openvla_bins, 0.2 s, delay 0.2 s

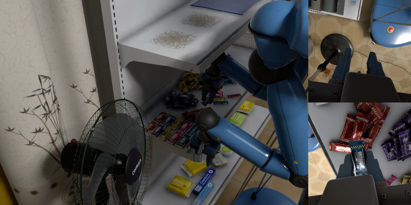R 246 -16 1522, -7 78 63, -79 -43 44, 27. L 184 211 1221, 6 68 73, 83 37 -42, 33. Base. Camera 1669, -5 -82 -57

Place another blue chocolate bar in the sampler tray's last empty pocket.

109 147 102 125 126 125 46 128 128 128 128 128 128 89 128 128 128
